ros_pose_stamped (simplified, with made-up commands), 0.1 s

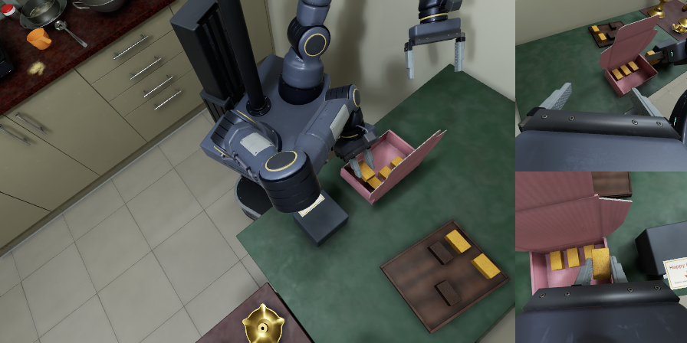R 394 -75 114, 49 -24 -84, -43 -90 0, 31. L 436 225 224, 46 -62 -64, -80 -59 0, 110. Base. Camera 464 -471 931, -37 26 -89, 82 54 -18
right_pose: {position: {x: 0.3942, y: -0.0754, z: 0.1138}, orientation: {x: 0.936, y: -0.209, z: 0.277, w: 0.065}}
right_gripper: {position: 0.0314}
left_pose: {position: {x: 0.4362, y: 0.2245, z: 0.2237}, orientation: {x: 0.809, y: -0.409, z: 0.378, w: 0.189}}
left_gripper: {position: 0.1100}
base: {forward: 0.0000, left: 0.0000, turn_left: 0.000}

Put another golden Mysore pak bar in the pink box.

right_pose: {position: {x: 0.4000, y: -0.0137, z: 0.1061}, orientation: {x: 0.941, y: -0.185, z: 0.278, w: 0.055}}
right_gripper: {position: 0.0288}
left_pose: {position: {x: 0.4361, y: 0.2246, z: 0.2236}, orientation: {x: 0.808, y: -0.409, z: 0.378, w: 0.190}}
base: {forward: 0.0000, left: 0.0001, turn_left: 0.000}
